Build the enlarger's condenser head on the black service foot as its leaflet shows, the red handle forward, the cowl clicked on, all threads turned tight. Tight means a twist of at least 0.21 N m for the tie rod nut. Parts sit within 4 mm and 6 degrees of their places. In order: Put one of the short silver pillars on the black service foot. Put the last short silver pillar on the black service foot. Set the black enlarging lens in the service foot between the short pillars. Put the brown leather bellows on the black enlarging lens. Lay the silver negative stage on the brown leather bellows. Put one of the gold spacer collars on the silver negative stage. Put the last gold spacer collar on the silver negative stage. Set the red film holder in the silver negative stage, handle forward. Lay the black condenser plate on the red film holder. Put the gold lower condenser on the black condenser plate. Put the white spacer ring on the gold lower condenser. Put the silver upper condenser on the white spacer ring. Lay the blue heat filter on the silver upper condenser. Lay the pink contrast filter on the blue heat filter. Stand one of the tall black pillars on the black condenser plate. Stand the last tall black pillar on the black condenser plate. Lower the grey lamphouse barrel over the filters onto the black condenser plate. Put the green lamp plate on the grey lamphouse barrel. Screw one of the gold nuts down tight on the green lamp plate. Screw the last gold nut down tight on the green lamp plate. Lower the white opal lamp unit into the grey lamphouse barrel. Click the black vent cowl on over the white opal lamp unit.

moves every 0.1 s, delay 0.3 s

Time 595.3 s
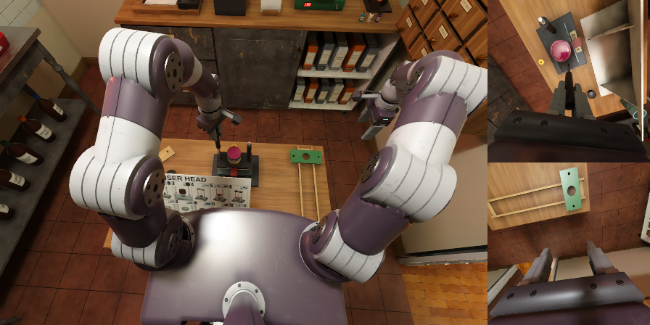C562 R605655366500600500506500600067e577559315 L473662360500600499442499418017e464551317 E503563

L499530499
L499523499
L499515498
L500510499
L500506499
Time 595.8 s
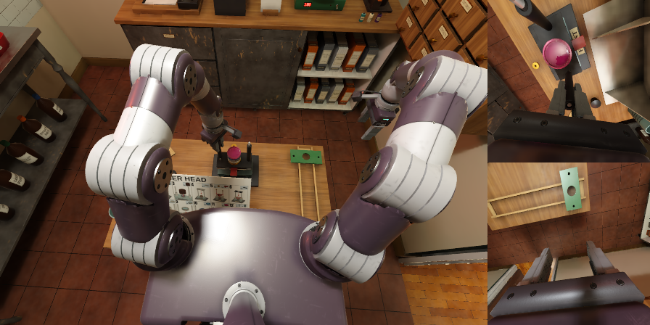C562 R605655366500600500506500600067e577559315 L473680360500600499442499418017e466562325 E503563

L499503499
hold
hold
hold
L499499499500499500540
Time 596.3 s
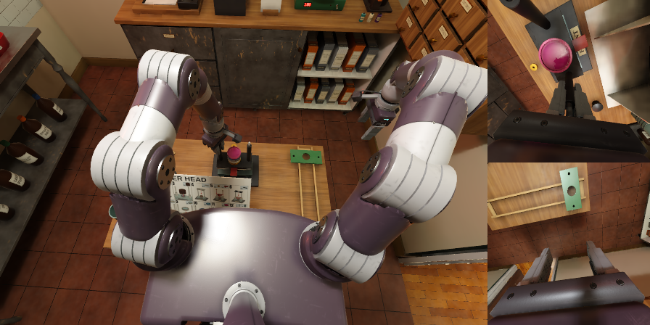C562 R605655366500600500506500600067e577559315 L473683360500600500442500418017e466564327 E503563

L499499499500499500540
L499499499500500499540
L499499499500500499529
L499500499500500500500
hold
hold
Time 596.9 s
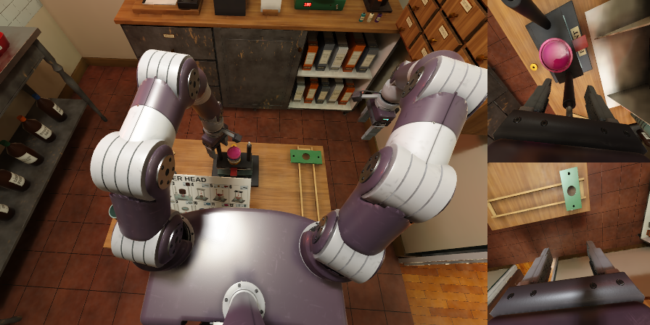C562 R605655366500600500506500600067e577559315 L473683360501600500443500418086e466564327 E503563

hold
L498484499
L494469499
L484461500500499500500
L473460502500498500500
L461468504500498500500
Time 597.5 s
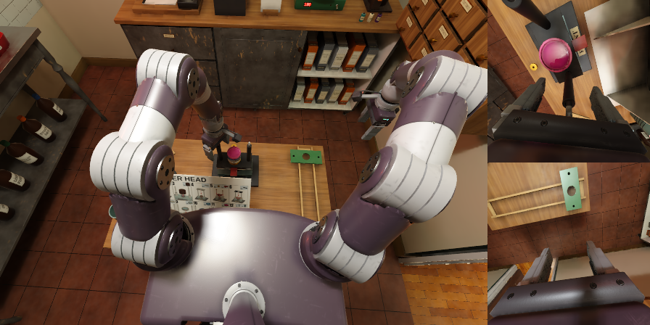C562 R605655366500600500506500600067e577559315 L473681360500600500443500418086e466562326 E503563

L452479505
L447490506499498501500
L446497506
L446503505500498501500
L445506504
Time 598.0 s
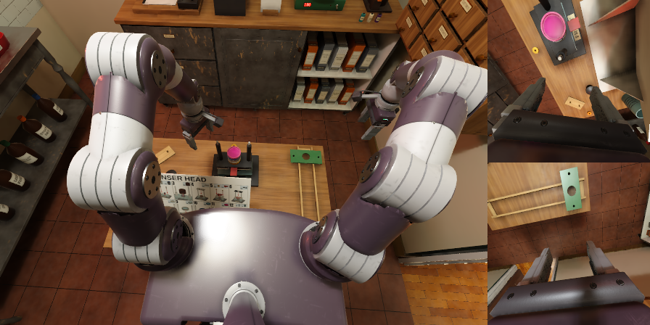C562 R605655366500600500506500600067e577559316 L454663363501600500445501416086e452551319 E503563

L445507501500498501500
L445508497500498501500
L446509490500498501500
L448509483500498501500
L453509474501498501500
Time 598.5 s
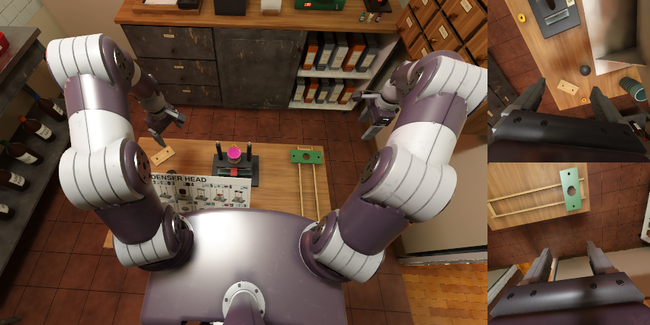C562 R605655366500600500506500600067e577559315 L428665365501600500448500415086e439554321 E503563

L458508467500498501500
L462508461500498501500
L468509456500498501500
L473508452500498501500
L477508450499498501500
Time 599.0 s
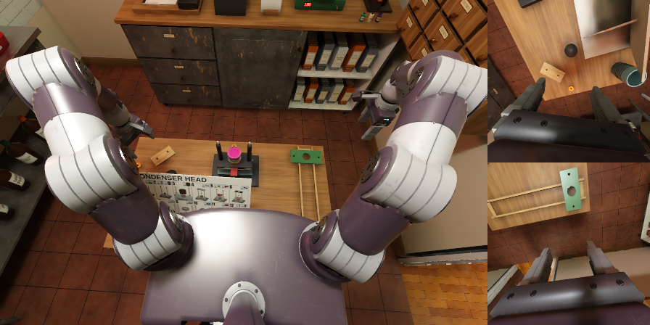C562 R605655366500600500506500600067e578559315 L400670352501600500451501413086e421558315 E503563

L479509450499498501500
L480511449499498501500
L480515451
L480521453499498501500
L483529459
